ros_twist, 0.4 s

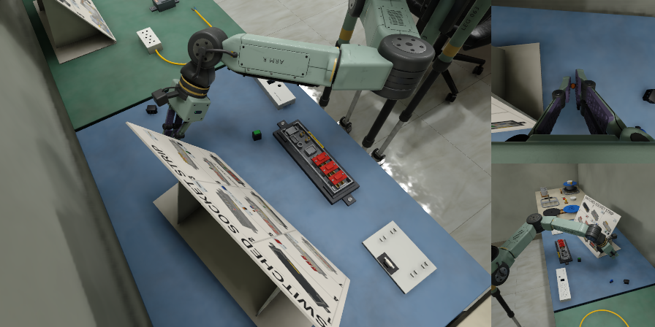R 878 37 57, 57 4 -82, 6 -100 0, 8. Base. Camera 936 479 632, -26 -44 -86, -84 54 -2

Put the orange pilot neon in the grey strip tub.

twist: {linear: {x: -0.138, y: 0.078, z: 0.084}, angular: {x: -0.02, y: 0.01, z: 0.12}}
gripper: {position: 0.000}
cmd_vel: {linear: {x: 0.000, y: 0.000}, angular: {z: 0.000}}
